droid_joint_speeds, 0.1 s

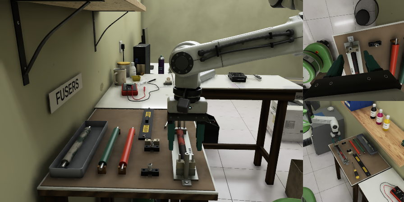R joints -93 79 108 100 -74 -75 76, 652 280 90, 0 3 -100, 100 3 0, 61. Torso joints 422. Base. Camera 698 876 398, 7 -95 -31, -100 -7 0

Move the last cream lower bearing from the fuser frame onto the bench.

[0.03, -0.19, 0.12, -0.23, 0.11, 0.12, 0.13, 0.35, 0.001, 0.000, 0.000, 0.00]
